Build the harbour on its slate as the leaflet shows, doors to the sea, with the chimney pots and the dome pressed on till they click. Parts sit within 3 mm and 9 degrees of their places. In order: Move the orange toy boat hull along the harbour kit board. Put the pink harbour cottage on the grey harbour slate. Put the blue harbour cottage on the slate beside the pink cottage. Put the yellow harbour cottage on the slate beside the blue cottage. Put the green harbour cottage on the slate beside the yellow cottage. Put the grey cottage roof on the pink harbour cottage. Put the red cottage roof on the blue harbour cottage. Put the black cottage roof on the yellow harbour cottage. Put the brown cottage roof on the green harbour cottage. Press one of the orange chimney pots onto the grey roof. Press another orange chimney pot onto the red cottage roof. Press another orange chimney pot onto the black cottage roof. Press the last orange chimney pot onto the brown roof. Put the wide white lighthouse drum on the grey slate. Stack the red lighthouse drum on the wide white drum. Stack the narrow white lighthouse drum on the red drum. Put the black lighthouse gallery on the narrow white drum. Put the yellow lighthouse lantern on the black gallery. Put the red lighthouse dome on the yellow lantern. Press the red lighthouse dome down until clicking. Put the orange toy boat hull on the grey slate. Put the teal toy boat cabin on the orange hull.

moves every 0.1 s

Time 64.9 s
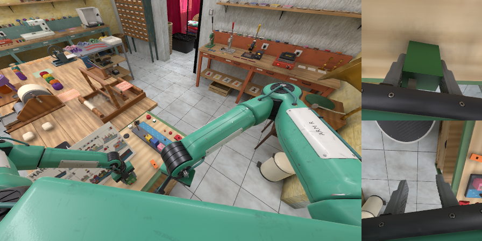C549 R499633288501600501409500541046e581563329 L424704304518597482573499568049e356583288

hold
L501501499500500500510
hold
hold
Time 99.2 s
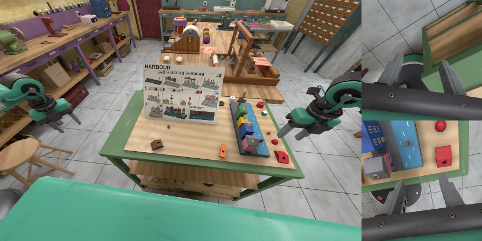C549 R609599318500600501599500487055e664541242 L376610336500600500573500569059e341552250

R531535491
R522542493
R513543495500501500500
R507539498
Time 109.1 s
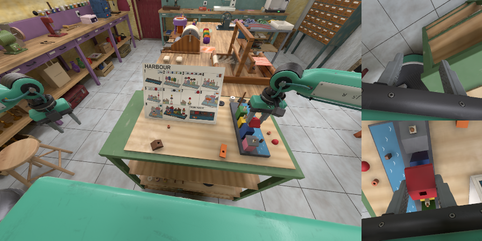C549 R583604342501600500401501511041e651537279 L376610336500600500573500569059e341552249

R501507499
R501505499
R500504499
R500502499
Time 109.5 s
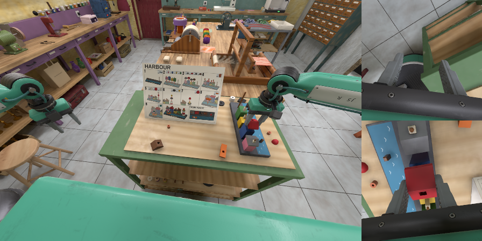C549 R583607342501600500401501511041e651538279 L376610336500600500573500569059e341552249

hold
hold
R501505499e499500502
R501510499e499500502
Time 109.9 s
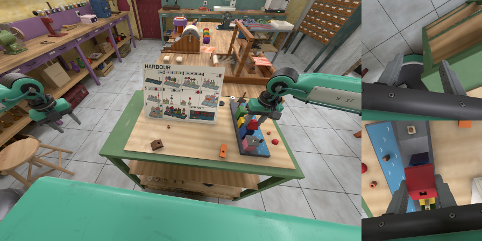C549 R583608342501600500401501511041e651538280 L376610336500600500573500569059e341552249

R501510499
R500507499
R501504498
R501502499500500500511
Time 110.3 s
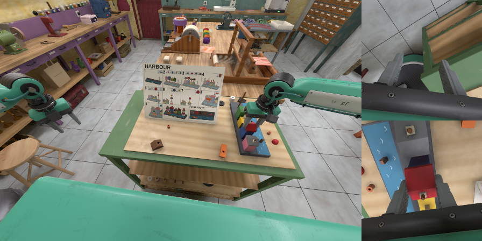C549 R583611342501600500401501510041e651538280 L376610336500600500573500569059e341552249

hold
hold
hold
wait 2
R501487498
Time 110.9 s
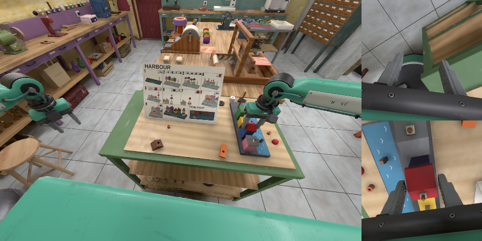C549 R584612342501600500401501511052e651538280 L376610336500600500573500569059e341552249

R501475501
R500471517501504501500
R500474534500509501500
R500484548500511500500e479490530
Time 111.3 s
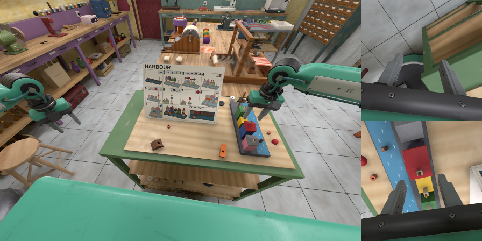C549 R583601350500600501401500517052e648535283 L376610336500600500573500569059e341552250

R500494554500511500500e475493534
R503499554500510500500e474499534
R507499554501510500503e474502532
R511499553501511500500
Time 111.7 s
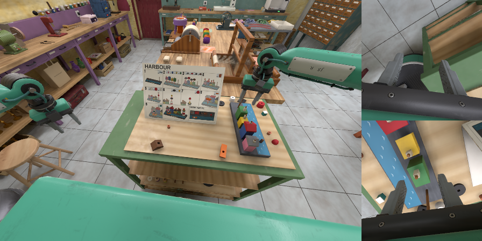C549 R584599373500600500405501532054e638534297 L376610336500600500573500569059e342552249

R516499552501511500503
R523500551501511500500
R527501549501510500500
R530505546501510500500
